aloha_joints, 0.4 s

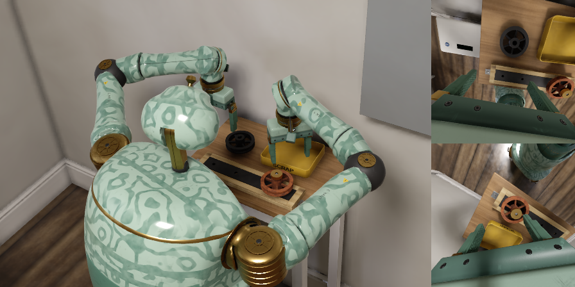R joints 109 12 -81 92 -128 124 -18, 489 -3 154, 0 0 -100, -82 57 0, 83. L joints 117 57 -90 113 142 -119 104, 476 262 152, 0 -1 -100, 12 -99 1, 110. Torso joints 218. Base. Camera -486 -813 1294, 50 57 -65, 69 -71 -9
[2.034, 0.987, -1.572, 1.967, 2.470, -2.083, 1.820, 1.00, 1.902, 0.208, -1.412, 1.602, -2.232, 2.168, -0.308, 0.75, 0.218, 0.000, 0.000, 0.000]

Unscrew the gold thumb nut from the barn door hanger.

[2.032, 0.987, -1.572, 1.966, 2.469, -2.082, 1.819, 1.00, 1.811, 0.151, -1.315, 1.590, -2.408, 2.305, 0.509, 0.67, 0.219, 0.000, 0.000, 0.000]
